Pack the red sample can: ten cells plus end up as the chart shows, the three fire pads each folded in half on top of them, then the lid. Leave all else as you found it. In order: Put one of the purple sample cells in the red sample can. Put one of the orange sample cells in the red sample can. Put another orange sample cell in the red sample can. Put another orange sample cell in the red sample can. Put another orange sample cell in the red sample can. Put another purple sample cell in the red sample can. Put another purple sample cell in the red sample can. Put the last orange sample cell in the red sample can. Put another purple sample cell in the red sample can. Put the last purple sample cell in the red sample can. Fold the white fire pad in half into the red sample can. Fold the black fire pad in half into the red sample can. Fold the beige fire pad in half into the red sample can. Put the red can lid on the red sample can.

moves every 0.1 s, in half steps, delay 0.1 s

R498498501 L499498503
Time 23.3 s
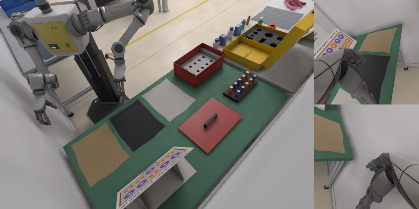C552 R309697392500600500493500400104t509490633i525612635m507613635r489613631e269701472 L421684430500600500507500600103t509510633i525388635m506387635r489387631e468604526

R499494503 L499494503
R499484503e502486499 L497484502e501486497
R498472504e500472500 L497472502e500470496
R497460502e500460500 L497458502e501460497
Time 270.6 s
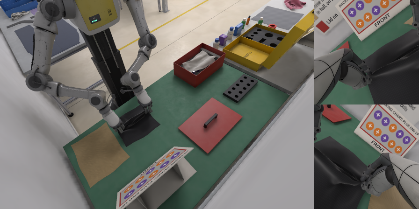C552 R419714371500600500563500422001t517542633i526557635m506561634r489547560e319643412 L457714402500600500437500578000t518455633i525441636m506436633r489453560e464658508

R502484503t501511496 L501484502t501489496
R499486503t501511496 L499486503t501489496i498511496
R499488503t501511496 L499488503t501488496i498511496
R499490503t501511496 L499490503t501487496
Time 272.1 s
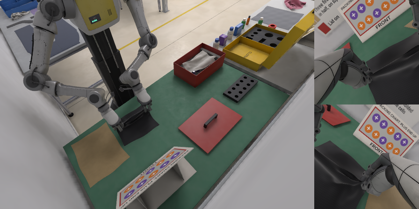C552 R419709371500600500563500423000t517542633i526557636m506561634r489547560e318640411 L457710402500600500437500578000t518454634i526442637m506438633r489453560e465657508

R500470504t501511496 L500472504t501487495
R501464502t501511496 L501466502t501487495
R501458502t501511496 L501458502t501487495
R499454503t501511496e495474480 L501452502t501487495
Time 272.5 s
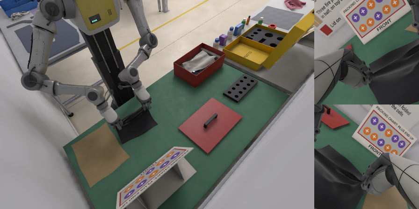C552 R419703371500600500563500423000t517542633i526557636m506561634r489547560e316637409 L457703402500600500437500578000t518454634i526442637m506438633r489453560e466657507

R503446505t501511496 L502446503t501487495e514488488
R505440504t501511496 L506440506t501487495e516486488
R510434506t501511496 L509436508t501487495e516486488
R514434508t501511496 L512434509t501487495e516486488
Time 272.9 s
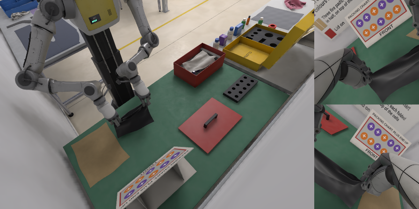C552 R420691372500600500563499423000t517542633i526557636m506561634r489547560e316631405 L458692402500600500437500578000t518454634i526442637m506438633r489453560e470655506

R520434511t501511496 L519434510t501487495e519486489
R524438514t501511496 L526438513t501487495e521484493
R531438514t501511496 L530440517t501487495e528484496
R535442517t501511496 L533442518t501487495e548472496
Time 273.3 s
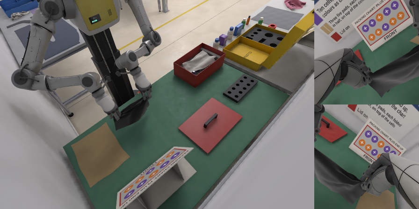C552 R424678374501600500563499423000t517542633i526557636m506561634r489547560e320627400 L462678404500600500437500578000t518454634i526442637m506438633r489453560e475652505

R539444519t501511496 L539446519t501487495e569458495
R541446520t501511496 L541448520t501487495e580448498
R545452523t501511496 L545452523t501487495e578446504
R549456525t501511496 L549456525t501487495e564458512
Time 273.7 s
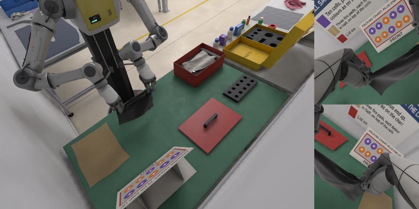C552 R431668377500600500563500423000t517542633i526557636m506561634r489547560e326625397 L469668407500600500437500578000t518454634i526442637m506438633r489453560e486646506

R553462528t501511496 L551462529t501487495e546474520
R554468529t501511496 L553468532500498500500t501487495e537486525
R555476533t501511496 L555476533t501487495
R556484535500498500500t501511496 L556484535t501487495
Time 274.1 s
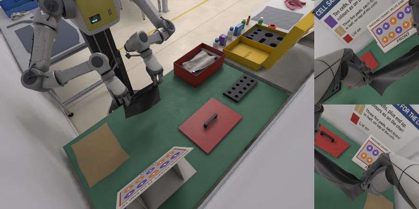C552 R444659382500600500563500422000t517542633i526557636m506561634r489547560e342625394 L481660414500600500436500577000t518454634i526442637m506438633r489453560e499639512

R559488535t501511496 L558488534t501487495
R559490535t501511496 L559492535t501487495
R559494535t501511496 L559494535t501487495
R558494534t501511496 L557496536t501487495e531490542
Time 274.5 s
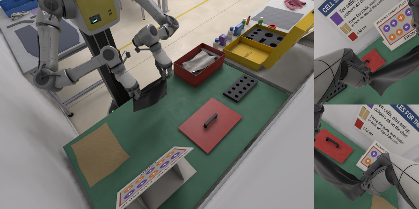C552 R455658389500600500564500423000t517543633i526557636m506560634r489547560e352627395 L492658419500600500436500577000t518454634i526442637m506438633r489453560e504639518

R558492534t501511496 L557494536t501487495e530486541
R557494536t501511496m500496498 L557494536500498500500t501487495e527488540
R557494536t501511496 L557496536t501487495
R556494535499498498500t501511496e562494513 L556494535t501487495
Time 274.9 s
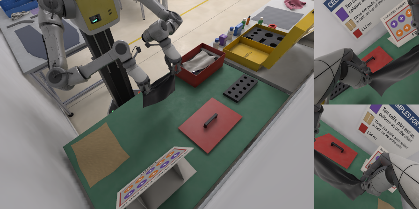C552 R468657395500600500564500423000t517543633i526557635m506560634r489547560e366628397 L505657427500600500436500577000t518454634i526442637m506438633r489453560e510637528

R556494535t501511496e561490514 L556494535t501487495e514496536
R556494535t501511496 L556494535t501487495e510500534
R555494533t501511496 L556496535500498500500t501487495
R557494532500498500500t501511496 L558494534t501487495
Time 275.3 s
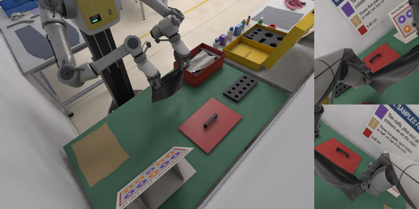C552 R481656403500600500564500423000t517543633i526557635m506560634r489547560e380627401 L518657434500600500436500577000t518454634i526442637m506438633r489453560e514636537

R558494534t501511496 L556494535t501487495
R556494535t501511496 L556494535t501487495
R554492534t501511496 L556494535t501487495
R554494534t501511496e556482526 L555492533t501487495
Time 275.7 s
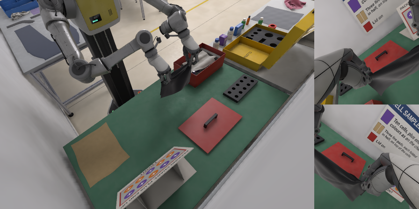C552 R494655410500600500565500424000t517543633i526557635m506560634r489547560e393625406 L530656441500600500435500576000t518454634i526442637m506438633r489453560e517634545

R554494531t501511496 L553494532t501487495
R554492529t501511496 L553494532t501487495
R546494529t501511496 L547494531500498500500t501487495
R543494526t501511496 L544494528t501487495
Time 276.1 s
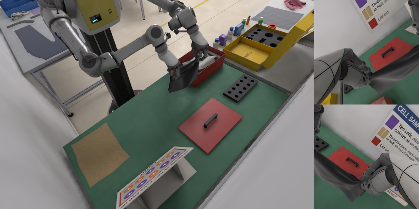C552 R506654416500600500565500424000t517543633i526557635m506560634r489547560e405622412 L543655448500600500435500576000t518454634i526442637m506438633r489453560e520630553

R536496523t501511496 L536494523t501487495
R531494519499498498500t501511496 L531494519t501487495
R525496516t501511496 L526496517t501487495
R520496514t501511496 L521496513t501487495
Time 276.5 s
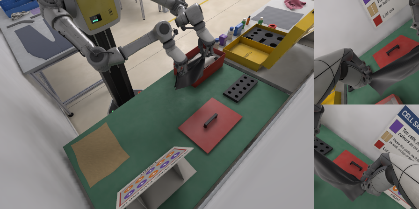C552 R515654422500600500565500424000t517543633i526557635m506560634r489547560e413619418 L552654453499600500435500576000t518454634i526442637m506438633r489453560e521628557

R515496510t501511496 L515496510t501487495
R508496507t501511496 L509496508t501487495
R503498505t501511496 L505496504t501487495
Rt501511496 Lt501487495
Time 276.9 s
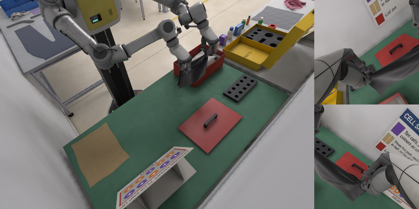C552 R520653424500600500566500425000t517543633i526557635m506560634r489547560e417618421 L556654456500600500435500576000t518454634i526442637m506438633r489453560e522627559

Rt501511496 Lt501487495
Rt501511496 Lt501487495
Rt501511496 Lt501487495
Rt501511496 L497498502t501487495
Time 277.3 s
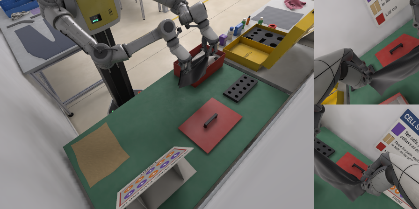C552 R520653424500600500566500425000t517543633i526557635m506560634r489547560e417618421 L557654455500600500435500576000t518454634i526442637m506438633r489453560e522626559

Rt501511496 Lt501487495
R493498499t501511496 L494498501t501487495
Rt501511496 Lt501487495
Rt501511496 Lt501487495
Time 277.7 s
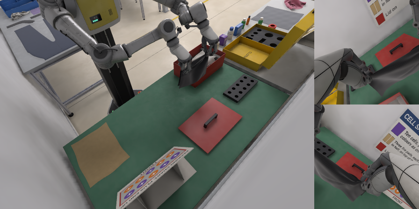C552 R520653424500600500566500425000t517543633i526557635m506560634r489547560e416618421 L556654456500600500434500576000t518454634i526442637m506438633r489453560e522627559

Rt501511496 Lt501487495
Rt501511496 Lt501487495
Rt501511496 Lt501487495
Rt501511496 L496496500t501487495
Rt501511496 Lt501487495
Rt501511496 Lt501487495
Rt501511496 Lt501487495
Rt501511496 Lt501487495
Rt501511496 Lt501487495 B500503500
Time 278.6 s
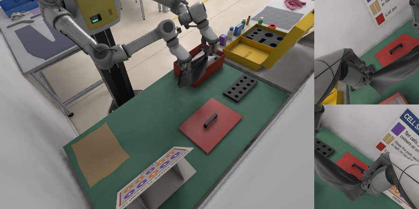C552 R519654424500600500566500425000t517543633i526557635m506560634r489547560e416618421 L556654456500600500434500576000t518454634i526442637m506438633r489453560e522627559

Rt501511496 Lt501487495 B500511500
Rt501511496 Lt501487495 B500522500
Rt501511496 Lt501487495 B500533500
Rt501511496 Lt501487495 B501542500
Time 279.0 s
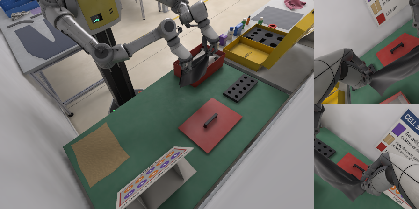C552 R522653426501600500566500425000t517543633i526557635m506560634r489547560e420618424 L558654458500600500435500576000t518454634i526442637m506438633r489453560e526627563

Rt501511496 Lt501487495 B501550500
Rt501511496 L502500503t501487495 B500554500
Rt501511496 Lt501487495 B500557500
Rt501511496 Lt501487495 B501556501
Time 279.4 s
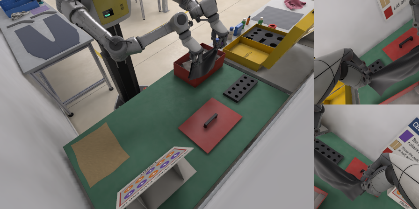C552 R541654442500600500566500425000t517543633i526557635m506560634r489547560e440618441 L578654474500600500434500576000t518454634i526442637m506438633r489453560e546627580

Rt501511496 Lt501487495 B501554501
Rt501511496 Lt501487495 B500549500
Rt501511496 Lt501487495 B500542500
Rt501511496 Lt501487495 B500532500
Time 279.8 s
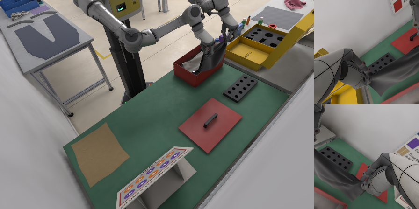C552 R556654455500600500566500425000t517543633i526557635m506560634r489547560e453618452 L593654487500600500434500575000t518454634i526442637m506438633r489453560e558627590

Rt501511496 Lt501487495 B500521500
Rt501511496 Lt501487495 B500510500
Rt501511496 Lt501487495
Rt501511496 Lt501487495
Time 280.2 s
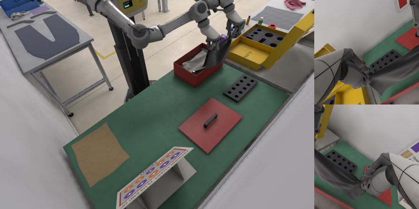C552 R564654462500600499566500425000t517543633i526557635m506560634r489547560e460619458 L600654494499600500434500575000t518454634i526442637m506438633r489453560e566627597

Rt501511496 Lt501487495
Rt501511496 Lt501487495
R501498506500500500500t501511496 Lt501487495
Rt501511496 Lt501487495
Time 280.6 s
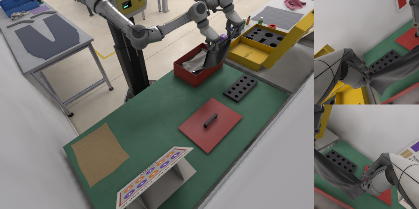C552 R563654461500600500566500425000t517543633i526557635m506560634r489547560e460618459 L600654493500600500434500576000t518454634i526442637m506438633r489453560e566627597

Rt501511496 Lt501487495
Rt501511496 Lt501487495
Rt501511496 Lt501487495
Rt501511496 Lt501487495
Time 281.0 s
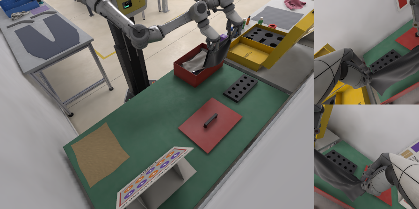C552 R563654461500600500566500425000t517543633i526557635m506560634r489547560e460618458 L600654493500600500434500575000t518454634i526442637m506438633r489453560e566627597

Rt501511496 Lt501487495
Rt501511496 Lt501487495
Rt501511496 Lt501487495
R496504498t501511496 L496504498t501487495
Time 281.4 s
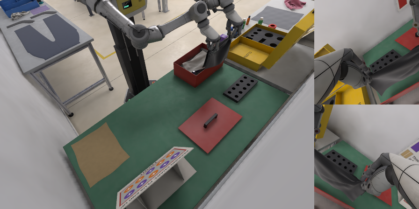C552 R563654462500600500566500425000t517543633i526557635m506560634r489547560e460618459 L600654493500600500434500575000t518454634i526442637m506438633r489453560e566627597

R497512495499500498500t501511496 L497512495499500498500t501487495
R501522493t501511496 L501522493t501487495
R501532490496500498500t501511496 L502532492496500498500t501487495
R500542488495500496500t501511496 L501542490495500496500t501487495
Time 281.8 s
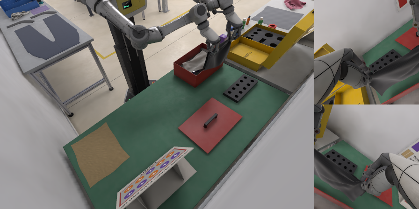C552 R564657460501600499566499425000t517543633i526557635m506560634r489547560e459620459 L600658492500600499434501576000t518454634i526442637m506438633r489453560e564629596

R500548491495500496500t501511496 L500548491495500496500t501487495
R497550495494500494500t501511496 L497548495494500494500t501487495
R493550499494500494500t501511496 L493552499494500494500t501487495
R486548508494500494500t501511496e489526509 L489550509494500494500t501487495
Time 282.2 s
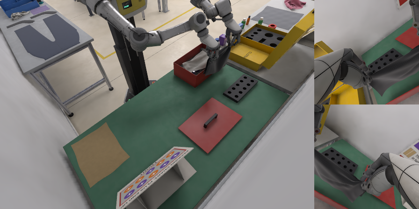C552 R565667459503600496566495425000t517543633i526557635m506560634r489547560e458624461 L601667490503600496435505575000t518454634i526442637m506438633r489453560e561634597

R480546518494500494500t501511496e486528508 L482548517494500494500t501487495
R474540526494500494500t501511496e482530508 L475540525492500493500t501487495
R469534531494500494500t501511496e480532509 L469532531492500493500t501487495
R465526536494500494500t501511496e477532508 L466524538494500494500t501487495
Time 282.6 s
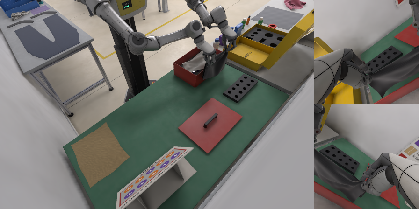C552 R562677462507599492565489425000t517543633i526557635m506560634r489547560e454631462 L598678493507599492435511575000t518454634i526441637m506438633r489453560e556641602

R463522540494500494500t501511496e479530507 L463520540495500496500t501487495
R463518540495500496500t501511496 L463516540495500496500t501487495
R464516539496500498500t501511496 L463514540495500496500t501487495
R469514534496500498500t501511496 L467512535496500498500t501487495
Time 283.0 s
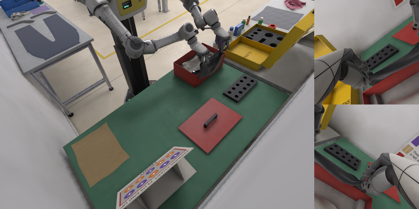C552 R554682471512598487565482426000t517543633i526557635m506560634r489547560e447639464 L590683502511599487435517574000t518454634i526441637m506438633r489453560e548647615

R475512528496500498500t501511496 L473510529496500498500t501487495
R480508521t501511496 L481506520t501487495
R485504513t501511496 L486504512t501487495
R491502505t501511496 Lt501487495
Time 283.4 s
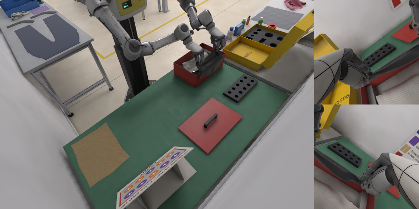C552 R549685476513598485564480426000t517543633i526557635m506560634r489547560e444643465 L586685507513598485436520574000t518454634i526441637m506438633r489453560e544649620

Rt501511496 Lt501487495
Rt501511496 Lt501487495
Rt501511496 Lt501487495
Rt501511496 Lt501487495
